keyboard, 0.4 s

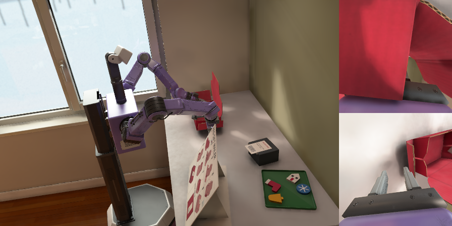R 111 931 1409, -1 88 47, -3 -47 88, 44. L 126 971 1799, 87 49 2, -3 0 100, 6. Base. Camera 1825, -7 49 87, 99 13 0

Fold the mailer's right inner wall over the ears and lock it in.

L> f1 x6
